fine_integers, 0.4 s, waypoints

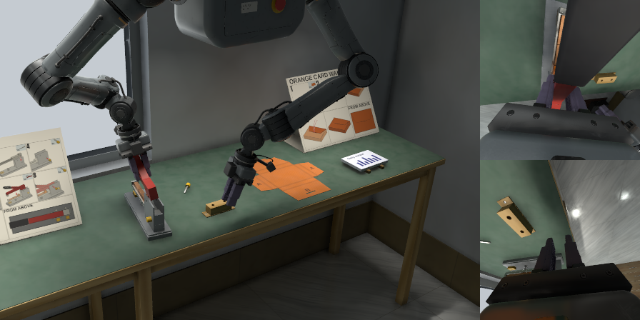R -1 7 103, 10 32 -94, -97 24 -2, 22. L 216 176 145, -21 -14 -97, -23 -95 19, 26. Base. Camera -1145 941 970, 68 -58 -45, -63 -77 4
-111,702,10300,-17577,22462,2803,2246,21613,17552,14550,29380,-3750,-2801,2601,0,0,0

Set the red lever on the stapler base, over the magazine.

-84,729,10300,-17575,22458,2804,2246,21739,17850,14303,29565,-3775,-2696,4,2,13,0
